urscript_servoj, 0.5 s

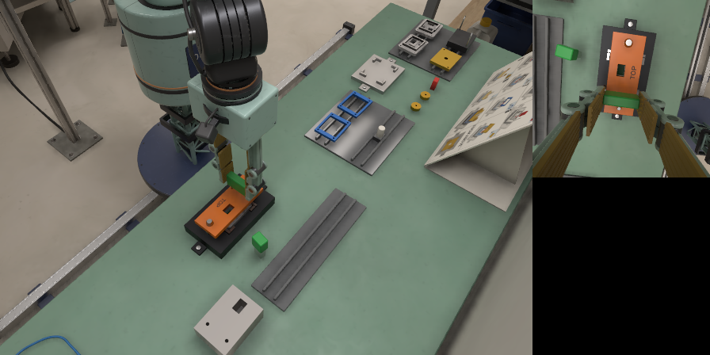R joints 32 33 111 0 36 58, 626 -377 1003, 0 0 -100, -100 -1 0, 54. Torso joints 150. Camera 971 -724 1676, -37 46 -81, 77 63 1
servoj([0.5629, 0.5807, 1.9370, -0.0030, 0.6232, 1.0040])
rq_move(176)
set_torso([0.150])

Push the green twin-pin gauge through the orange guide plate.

servoj([0.5629, 0.5950, 1.9441, -0.0031, 0.6014, 1.0042])
rq_move(191)
